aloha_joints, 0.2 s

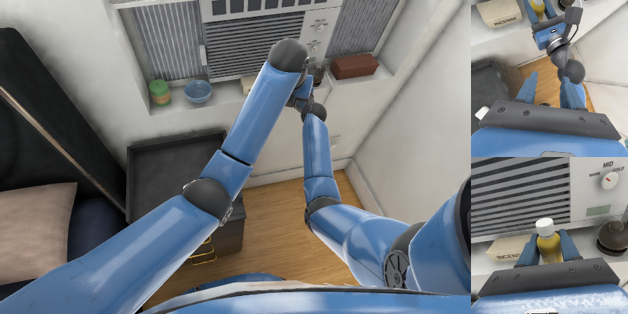R joints 17 22 74 48 -24 131, 770 -349 790, 98 3 -18, 3 -100 1, 40. L joints -46 50 73 0 -95 -166, 562 -280 895, 33 -33 -88, -54 -83 11, 47. Torso joints 491. Camera 98 -15 1403, 53 -12 -84, -22 -98 0
[-0.800, 0.870, 1.283, -0.001, -1.666, -2.893, 0.50, 0.290, 0.388, 1.290, 0.846, -0.427, 2.279, 0.43, 0.491]

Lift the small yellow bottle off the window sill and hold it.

[-0.799, 0.871, 1.289, -0.001, -1.672, -2.894, 0.50, 0.297, 0.378, 1.357, 0.799, -0.470, 2.335, 0.33, 0.491]
